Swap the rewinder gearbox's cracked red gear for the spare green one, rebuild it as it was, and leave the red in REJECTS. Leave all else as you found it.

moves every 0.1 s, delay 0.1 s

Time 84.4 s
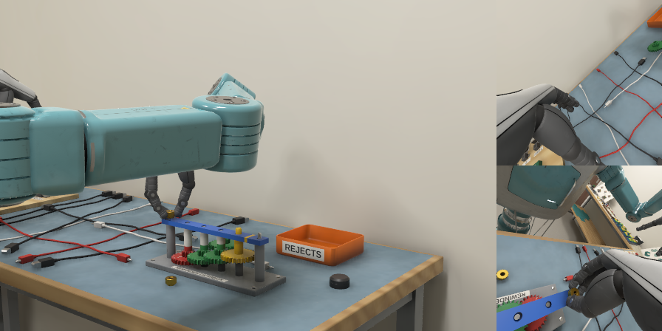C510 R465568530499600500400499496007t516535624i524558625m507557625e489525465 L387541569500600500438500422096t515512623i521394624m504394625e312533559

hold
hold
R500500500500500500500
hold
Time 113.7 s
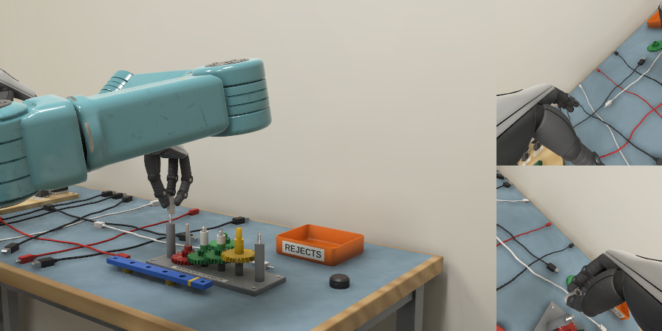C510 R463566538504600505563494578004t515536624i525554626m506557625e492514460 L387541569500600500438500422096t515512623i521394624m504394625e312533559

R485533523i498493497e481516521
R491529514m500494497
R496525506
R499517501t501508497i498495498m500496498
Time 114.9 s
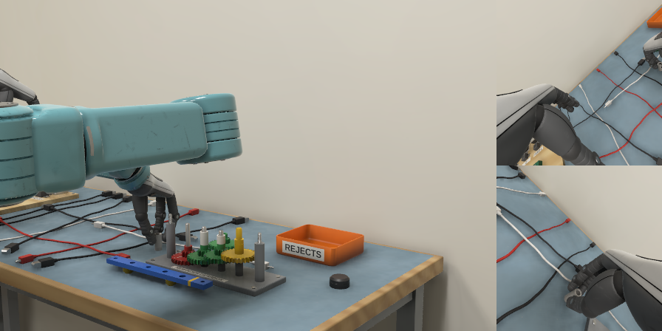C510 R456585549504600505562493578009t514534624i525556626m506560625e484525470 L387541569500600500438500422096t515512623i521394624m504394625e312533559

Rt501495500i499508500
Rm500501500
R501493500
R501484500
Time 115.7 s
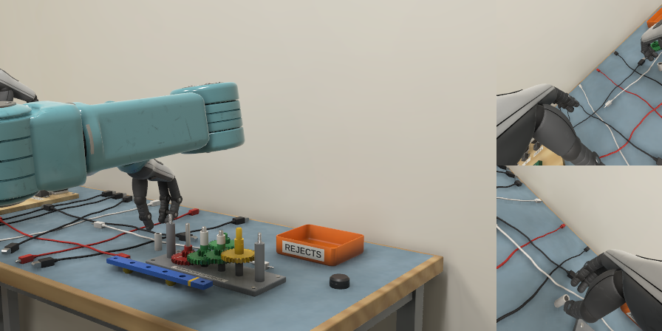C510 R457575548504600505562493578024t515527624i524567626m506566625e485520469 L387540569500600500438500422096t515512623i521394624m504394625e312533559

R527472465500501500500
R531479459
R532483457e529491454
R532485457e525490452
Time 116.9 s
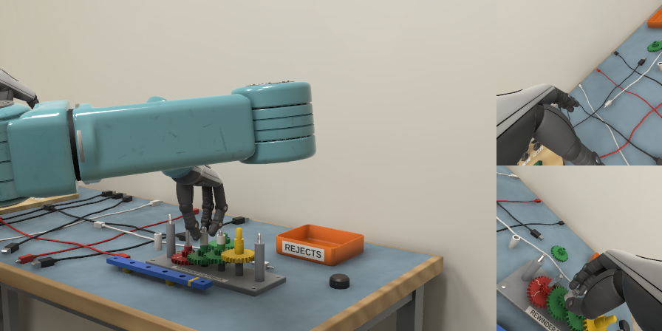C510 R480574517504600505562493578012t515533624i524559626m506560626e506519436 L387541569500600500438500422096t515512623i521394624m504394625e312533559

Rt500504500i500500499m500501499
Rt500501499i500497499m500498499
Rt500505498i499493499m500495499
Rt500509497i498491498m500492498
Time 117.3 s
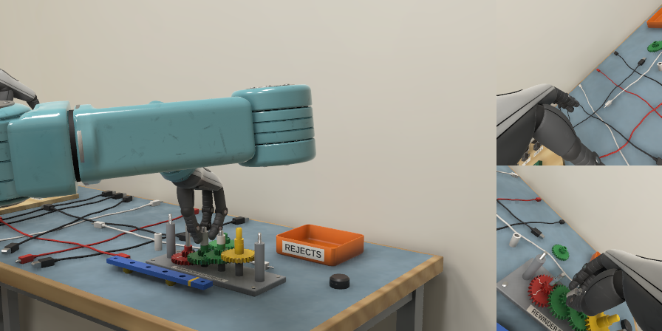C510 R480575517504600505562493578008t516536624i524558625m506559625e506520436 L387540569500600500438500422096t515512623i521394624m504394625e312533559

Rt500507498i498493498m500495498
R499497500t501508498
R499491500t501509497m500495498e499493501
R500482500500501500500t501510497i499493498e499487500
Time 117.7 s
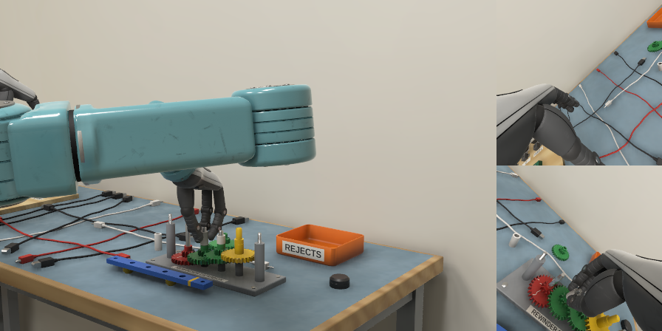C510 R480574517504600505563493578005t515536624i524556626m506557625e506520436 L387541569500600500438500422096t515512623i521394624m504394625e312533559

R500474500500504500500t501509497e499484500
R497473496500508500500t501506498i499495498m500496498e497485504
R490481488500514500500e495487509
R482493479500519500500
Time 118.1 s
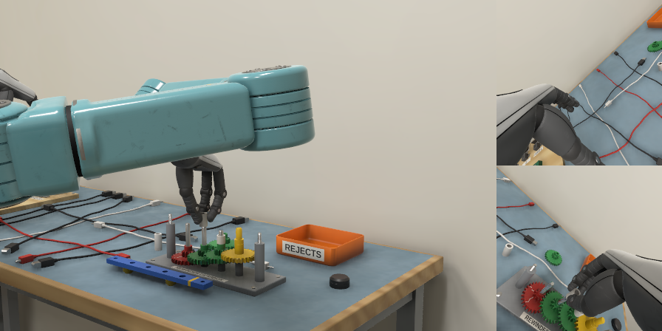C510 R479565516504600505567493574004t515536624i524555626m507556625e505514436 L387540569500600500438500422096t515512623i521394624m504394625e312533559

R475510470500521500500t501509497i499495498
R471523465500521500500t501511496m499496498e491504524
R470528463499521500500t501512496i498494498m499495498e486495529
R470528464499521500500e480487534
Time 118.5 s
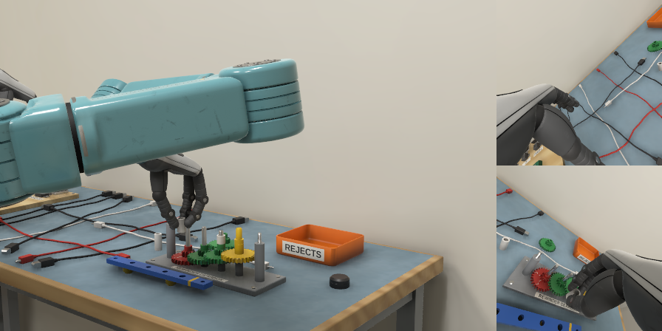C510 R470568505506600504585493552004t516536624i524555625m506556625e502513444 L387541569500600500438500422096t515512623i521394624m504394625e312533559

R472527466499521500500e474485537
R477527472499521501500i499493497e473490535
R486527482499520501500e476496529
R493524492499516500500e484503521
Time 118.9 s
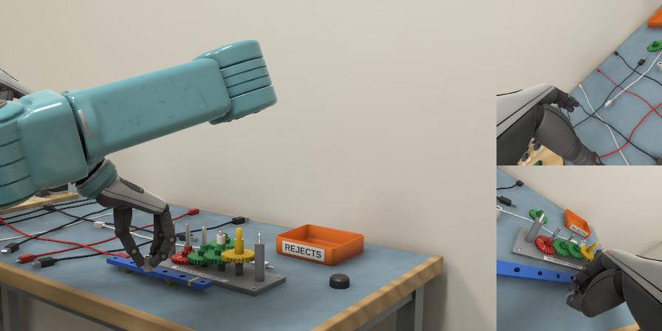C510 R459579491507600502597492525004t516537624i524555626m506556625e493508458 L387541569500600500438500422096t515512623i521394624m504394625e312533559

R498517497e493506511
R500511499t500506498i499496499m500497499e498505504
R500505500500500501500t500501500i500499500m500499500
Rt500499500i500501500m500501500
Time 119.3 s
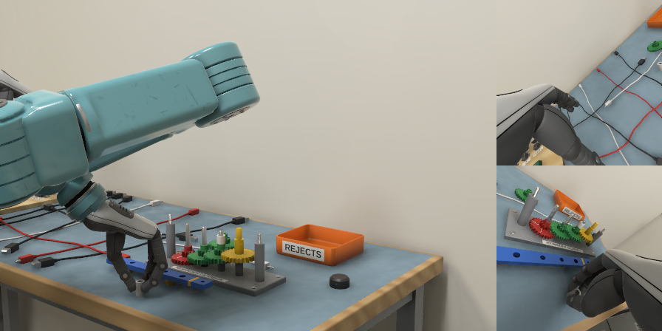C510 R457586489508600501599492511004t516537624i525555625m506556625e488510464 L387541569500600500438500422096t515512623i521394624m504394625e312533559

R500501500t500499500i500502500m500502500
Rt500498500i500502500m500502500
Rt500498500i500503500m500503500
Rt500492500i500509500m500508500
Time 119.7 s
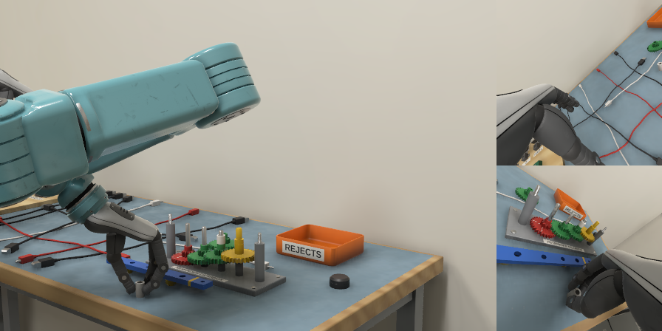C510 R457587489507600501599493511008t516535624i525557626m506558625e488510464 L387541569500600500438500422096t515512623i521394624m504394625e312533559

Rt500494500i499508500
Ri499506500
hold
R500494500e499489499
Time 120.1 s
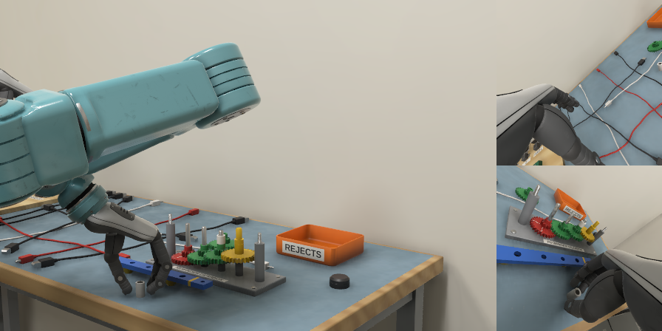C510 R457587489507600501599493511022t515528624i524565625m506566625e488510464 L387541569500600500438500422096t515512623i521394624m504394625e312533559

R500486500500499500500e494476498
R501478501500494499500e498471492
R502474502500488500500
R512475508500483500500
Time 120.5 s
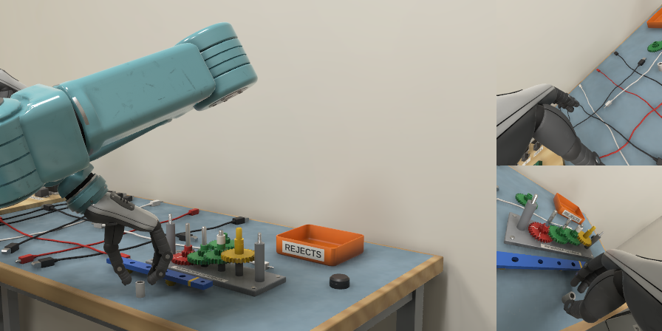C510 R457582489507600501599493514023t516528624i524566625m506566625e487503462 L387540569500600500438500422096t515512623i521394624m504394625e312533559

R524476517500480500500
R532479523500479500500
R537481527501480500500
R539483528500480499500
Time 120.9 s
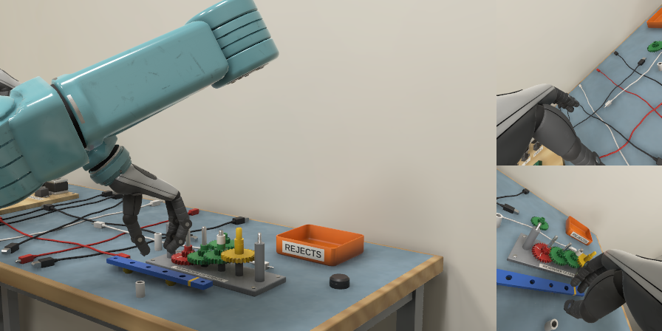C510 R465572495506600503591493540023t516528624i524566625m506566625e495496448 L387541569500600500438500422096t515512623i521394624m504394625e312533559

R540484528500479499500
R537490527500479500500
R533497524501479500500i500498500m501499500
R522510515501483499500t500504500i500495500m501495500
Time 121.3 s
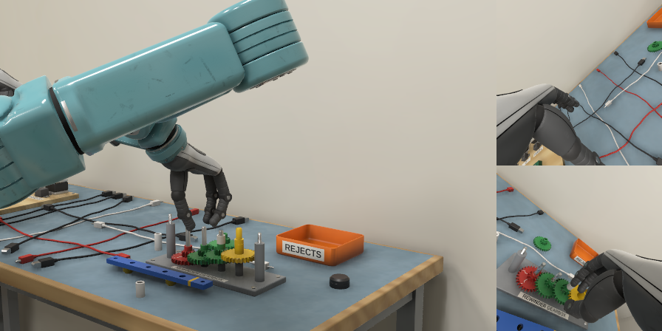C510 R481566507505600504576494565023t516528624i524566625m506566625e502497432 L387540569500600500438500422096t515512623i521394624m504394625e312533559

R509521506501489499500i500495500
R501523501500494500500i500495500m500495500
R499516500t499503501i500494500m500495500
R500508500i500494500m500495500
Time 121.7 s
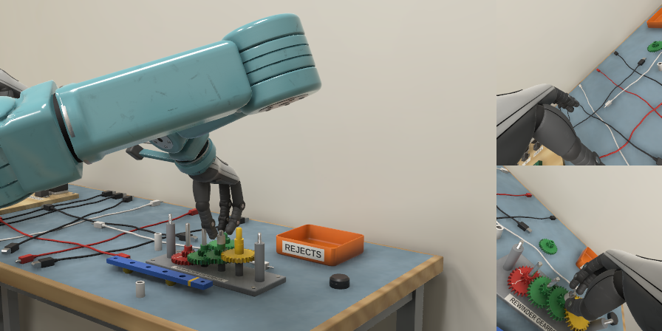C510 R487572511505600505563493577014t516531624i524561626m507561625e505503428 L387541569500600500438500422096t515512623i521394624m504394625e312533559

Rt500504500i500494500m500495500
Rt500506500i500500499m499500500
Rt500506499
Rt500502499i499496499m500497499
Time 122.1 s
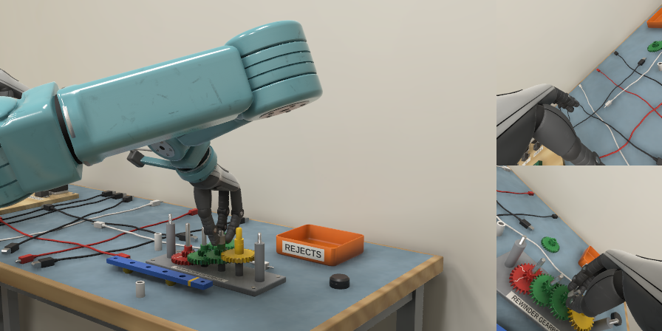C510 R487574511505600506563493578007t515535625i524556626m507558626e505504428 L387541569500600500438500422096t515512623i521394624m504394625e312533559

Rt501505498i498492499m500493498
Rt501509497i498490498m500491497
R500498500t501509497i498493497m499493497
R499491499t501510496i499493497
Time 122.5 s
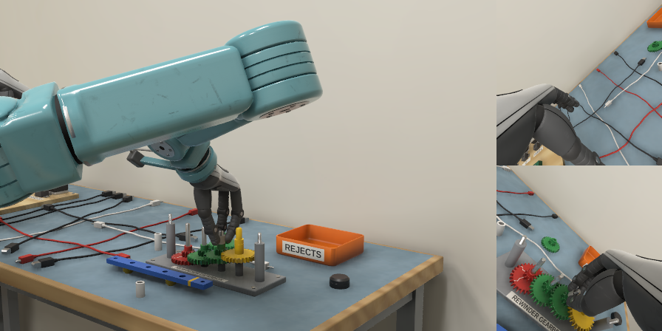C510 R487574511505600506563493578005t515536624i524555626m506557626e505504428 L387541569500600500438500422096t515512623i521394624m504394625e312533559

R500482499500499500500t501511496e497488495
R500473500500497500500t501511496i498492497m500493496
R504476507500496500500m500493497
R512493521500494500500
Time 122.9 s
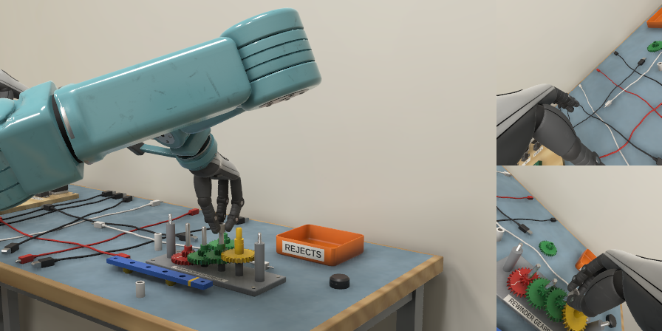C510 R487567511504600505561493579003t515537624i525554625m506556625e504501426 L387541569500600500438500422096t515512623i521394624m504394625e312533559

R519514532500492500500t500512496
R523527538500492500500e499516524
R524531538500492500500e498518526
R522532535501492499500e497520526
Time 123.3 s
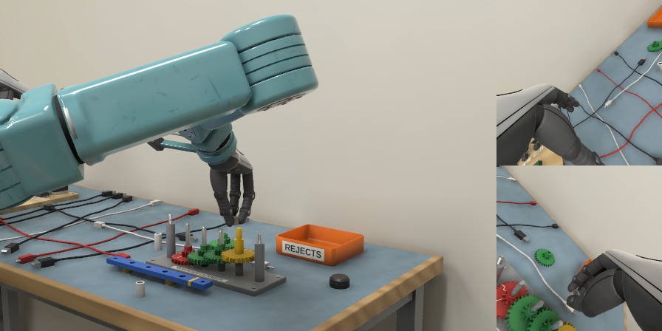C510 R494570522503600505553494585003t515536624i524554625m506556625e504503432 L387541569500600500438500422096t515512623i521394624m504394625e312534559

R518531529501492499500e497520521
R511530518501492500500e498518515
R506526509501494500500
R502518502t500510497i499494498m500495497
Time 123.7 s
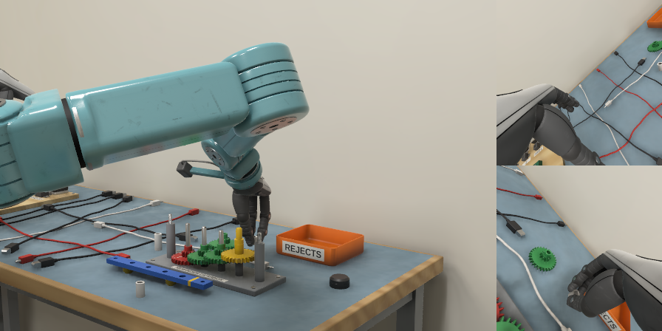C510 R501583534503600506543493590003t515536624i524554625m506556625e502511442 L387541569500600500438500422096t515512623i521394624m504394625e312533559

R500511500500499500500t500506499i499496499m500497499
R500505500500499500500t500501500i500499500m500499500
Rt500499500i500501500m500501500
Ri500502500m500501500
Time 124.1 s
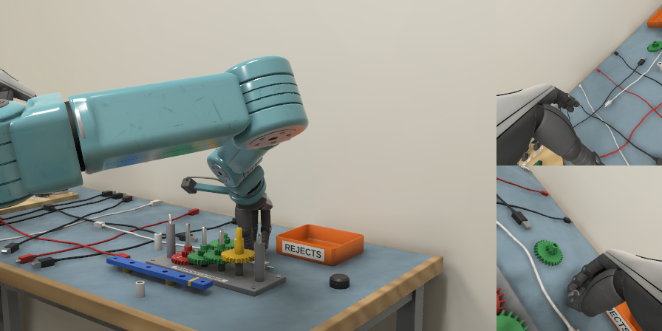C510 R502588535503600506540493591005t515535624i524554626m506556626e502514443 L387540569500600500438500422096t515512623i521394624m504394625e312533559

Rt500498499i499502499m500502499
Rt500497500i499503500m500502500
Rt500491500i500510499m500509499
Rt500489501i500510500m500509500
